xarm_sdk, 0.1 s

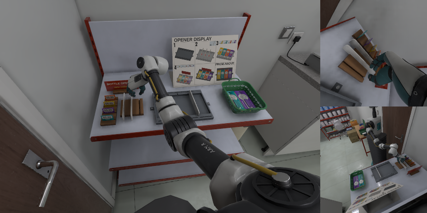R 662 -240 944, 31 -11 -94, 36 93 1, 18, tips 15 30 124, 24 63 125, 6 63 125, -10 40 66, -21 39 60. Base. Head -29 45. Camera 74 -43 1480, 60 -35 -72, -49 -87 1
arm.set_servo_cartesian([661.9, -240.2, 943.7, 179.6, 19.2, 158.6])
arm.set_gripper_position(157)
arm.move_thumb(14.9, 30.4, 124.4)
arm.move_index(23.8, 62.9, 125.1)
arm.move_middle(6.4, 63.5, 125.0)
arm.move_ring(-10.0, 40.4, 66.0)
arm.move_little(-21.2, 39.4, 59.6)
base.move(0.0, 0.0, 0.0)
head.move(-29.5, 45.0)

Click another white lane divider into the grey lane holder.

arm.set_servo_cartesian([676.0, -209.6, 943.9, 180.1, 19.8, 158.1])
arm.set_gripper_position(158)
arm.move_thumb(14.8, 30.4, 124.4)
arm.move_middle(6.4, 63.4, 124.9)
arm.move_ring(-10.1, 40.4, 66.2)
arm.move_little(-20.9, 39.5, 59.6)
